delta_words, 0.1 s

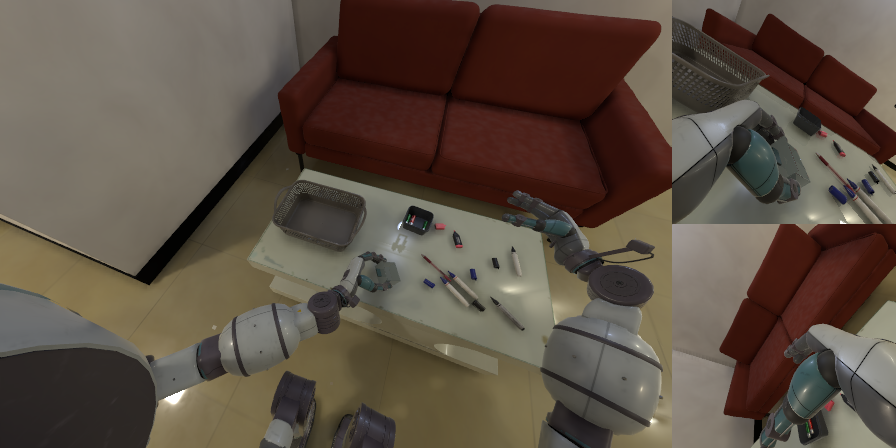R 485 489 370, -75 9 65, 65 27 71, 119, tips 21 -14 152, 30 130 154, 6 130 155. L 159 721 272, 88 45 12, 13 1 -99, 63, tips 22 -15 153, 30 -99 155, 6 -99 154. Camera 767, 0 84 54, 100 0 0

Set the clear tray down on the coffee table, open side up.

R right 0 L left 3 down 9 near 1 tipaway 0 close 15t500492500i500506500m500504500
